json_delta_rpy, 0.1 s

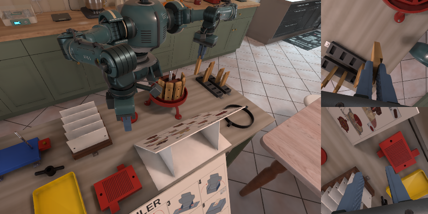R 550 -429 287, 0 0 -100, 89 -45 0, 36. L 357 147 253, 0 0 -100, -97 -23 0, 8. Base. Camera 845 -563 677, -52 47 -71, 62 78 6

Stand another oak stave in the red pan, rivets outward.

{"left": {"position": {"x": -7.1, "y": -21.0, "z": 12.1}, "rotation": {"roll": 0.0, "pitch": 0.1, "yaw": 3.6}, "grip": 0.00}}
